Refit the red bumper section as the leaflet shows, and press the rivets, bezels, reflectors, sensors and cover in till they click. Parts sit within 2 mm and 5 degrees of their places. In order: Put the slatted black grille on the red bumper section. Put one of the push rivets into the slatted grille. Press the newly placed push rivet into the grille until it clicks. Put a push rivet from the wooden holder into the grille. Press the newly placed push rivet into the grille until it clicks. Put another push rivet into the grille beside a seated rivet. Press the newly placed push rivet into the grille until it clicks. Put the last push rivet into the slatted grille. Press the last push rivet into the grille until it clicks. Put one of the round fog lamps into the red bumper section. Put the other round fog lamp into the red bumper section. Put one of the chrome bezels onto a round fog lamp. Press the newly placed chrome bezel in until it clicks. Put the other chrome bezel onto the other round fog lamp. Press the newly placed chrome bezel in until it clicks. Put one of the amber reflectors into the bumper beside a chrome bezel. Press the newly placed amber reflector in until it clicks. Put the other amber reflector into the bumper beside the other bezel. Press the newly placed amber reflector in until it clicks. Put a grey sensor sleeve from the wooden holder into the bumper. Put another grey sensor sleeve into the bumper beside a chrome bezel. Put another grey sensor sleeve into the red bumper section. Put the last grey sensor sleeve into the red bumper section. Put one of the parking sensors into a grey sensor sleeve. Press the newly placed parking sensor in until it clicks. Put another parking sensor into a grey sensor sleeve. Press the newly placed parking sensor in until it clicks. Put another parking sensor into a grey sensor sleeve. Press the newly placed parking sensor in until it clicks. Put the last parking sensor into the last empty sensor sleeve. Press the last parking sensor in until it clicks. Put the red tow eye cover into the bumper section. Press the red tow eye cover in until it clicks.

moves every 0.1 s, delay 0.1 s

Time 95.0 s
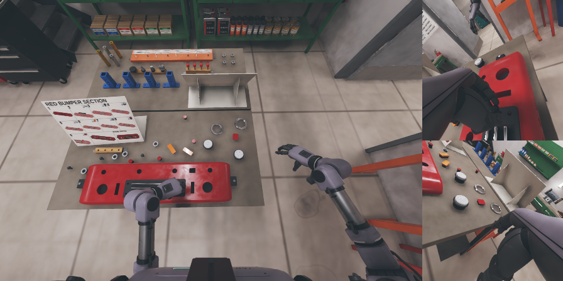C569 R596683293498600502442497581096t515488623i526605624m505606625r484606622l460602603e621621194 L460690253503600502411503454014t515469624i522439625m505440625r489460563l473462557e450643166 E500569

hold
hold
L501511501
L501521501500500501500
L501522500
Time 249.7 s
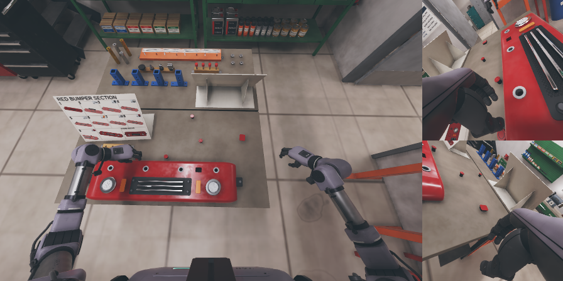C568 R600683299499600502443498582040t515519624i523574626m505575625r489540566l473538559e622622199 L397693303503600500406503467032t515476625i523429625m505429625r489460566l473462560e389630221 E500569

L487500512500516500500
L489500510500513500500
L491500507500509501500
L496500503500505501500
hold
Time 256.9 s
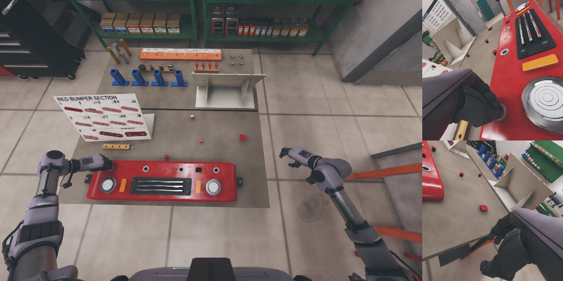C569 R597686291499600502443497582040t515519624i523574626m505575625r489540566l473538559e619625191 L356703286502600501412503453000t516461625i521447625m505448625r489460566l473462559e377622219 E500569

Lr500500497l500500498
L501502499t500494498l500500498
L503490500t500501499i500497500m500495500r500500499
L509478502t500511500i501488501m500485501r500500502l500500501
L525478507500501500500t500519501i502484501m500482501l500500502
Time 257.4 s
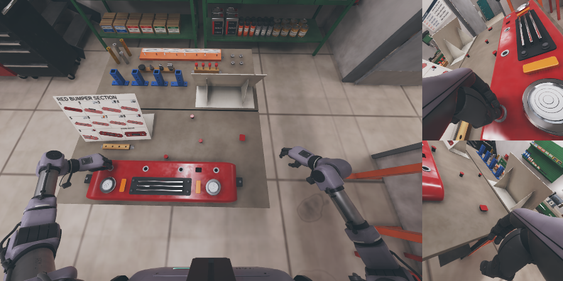C568 R600683298499600502443498582040t515519624i523574626m505575625r489540566l473538559e622622199 L360697293502600501412503452000t516460624i521444625m505446624r489460564l473462557e379619225 E500569

L543488511500503499500t499517501i501486501m500484501r500500502
L555497513500504499500i501492500
L555499514500504499500
L554499514500504500500
L555499514501504500500
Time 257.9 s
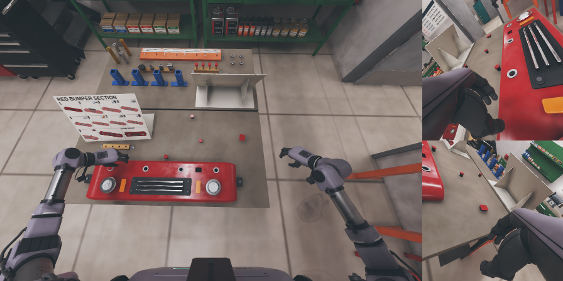C568 R600683298499600502443498582040t515519624i523574626m505575625r489540566l473538559e622622199 L383693299502600501410502457037t515479625i523427626m505427626r489460566l473462559e380621217 E500569

L555500514501503499500
L556500514500503499500
L555500515500504500500
L555500515500504500500
L554500514500504500500
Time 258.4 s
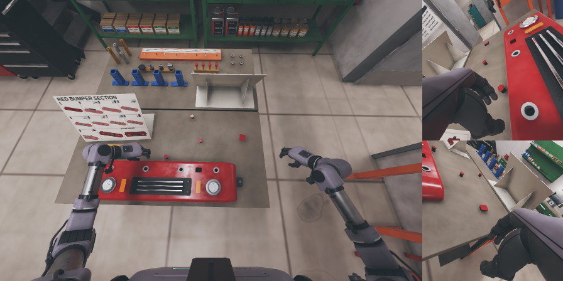C568 R600683298499600502443498582040t515519624i523574626m505575625r489540566l473538559e622622199 L411692306502600501407503463038t515480625i523427626m505427626r489460566l473462559e395635219 E500569

L551499513500503500500
L543499511500503500500
L531499508
L516500504500501500500
hold
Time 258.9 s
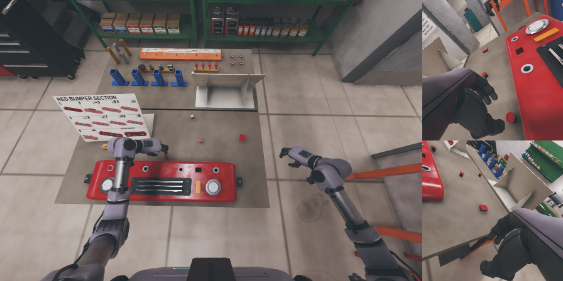C568 R600683299499600502443498582040t515519624i523574626m505575625r489540566l473538559e622622199 L433692311503600501405503467038t515480625i523427626m505427626r489460566l473462559e416645226 E500569

hold
hold
L500511500
L500522500
L501531500
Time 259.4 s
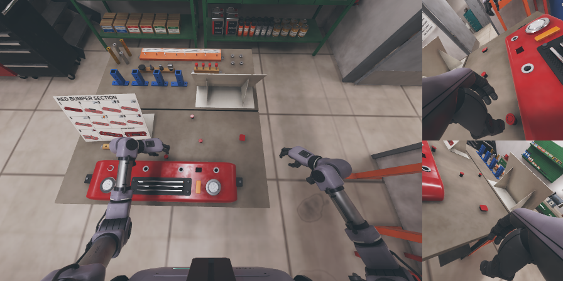C568 R600683299499600502443497582040t515519624i523574626m505575625r489540566l473538559e622622199 L433695311503600501405503468038t515480625i523427626m505427626r489460566l473462559e418646227 E500569

L500533500
L500530500
L500521500
L500515500
L500512500
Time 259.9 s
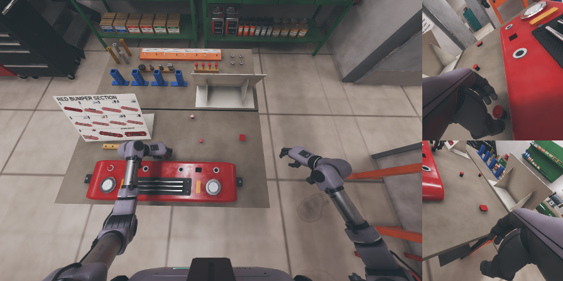C568 R600683298499600502443498582040t515519624i523574626m505575625r489540566l473538559e622622199 L433709311503600501405503468038t515480625i523427626m505427626r489460566l473462559e422647229 E500569

L500507500
hold
hold
Lt500496500i500503500m500502500
Lt500492500i499506500m500506500
Lt500490500i499509500m500509500
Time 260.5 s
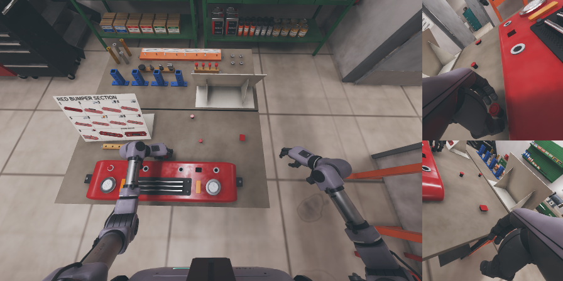C568 R600683298499600502443498582040t515519624i523574626m505575625r489540566l473538559e622622199 L433711311503600501405503468034t515477625i523429626m505428626r489460566l473462559e423647229 E500569

Lt500489500i499510500m500510500
Lt500495500i499506500m500506500
Lt501498499i500502499m500502499
Lt501494497i500503498m500502498r500500498l500500499
Lt501493498r500500497l500500498
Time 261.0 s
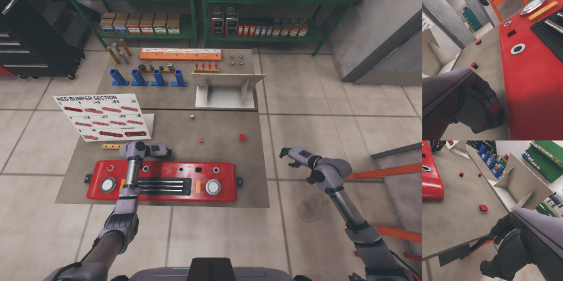C568 R600683298499600502443498582040t515519624i523574626m505575625r489540566l473538559e622622199 L433711311503600501405503468020t515471625i522436626m505436626r489460566l473462559e423647229 E500569

Lr500500497l500500497
Lt500495499i500503500r500500497
L500498500
L500493500r500499498l500499499
L500486500
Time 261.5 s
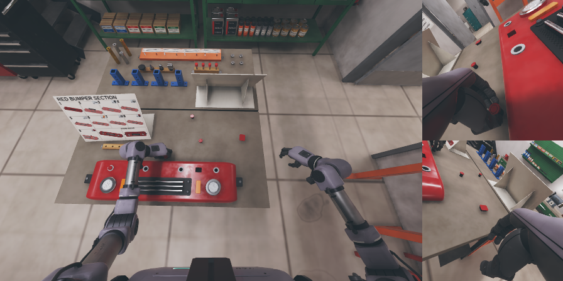C568 R600683298499600502443498582040t515519624i523574626m505575625r489540566l473538559e622622199 L433711311503600501405503468019t515470625i522436626m505436625r489460561l473462556e423647229 E500569

L500478500
L500471500
L500466500
L500465500
L500470500
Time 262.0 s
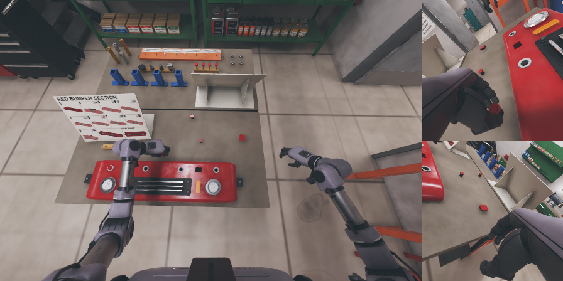C568 R600683298499600502443497582040t515519624i523574626m505575625r489540566l473538559e622622199 L433697311502600501405503468019t514470625i522436626m505436625r488459560l473461555e420647227 E500569

L500479500
L500489500
hold
hold
hold
L490500492499496500500
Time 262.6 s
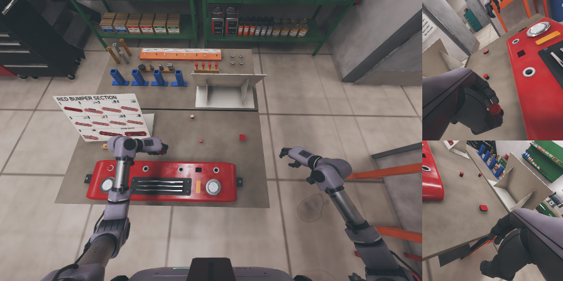C568 R600683298499600502443498582040t515519624i523574626m505575625r489540566l473538559e622622199 L433690311502600501405503468019t514470625i522436626m505436625r488459560l473461555e417646226 E500569

L479500484499492499500
L468500474499488499500
L463500470500486499500
L463500469499485499500
L464500470499485499500
